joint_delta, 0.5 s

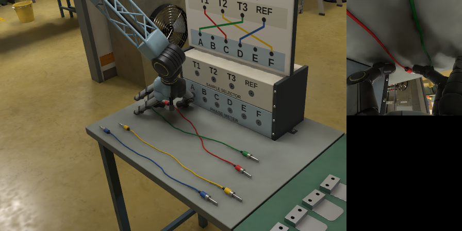R joints -24 96 -38 73 -68 -56 -36, 817 117 10, 21 45 -87, -84 54 7, 39, tips 0 -32 158, 30 125 157, 0 30 160, -30 125 157. Torso joints 931. Camera 190 -979 735, 43 74 -52, 83 -55 -10

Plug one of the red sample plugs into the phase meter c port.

R498507502484498508512499t500500500i500500500m500500500r500500500
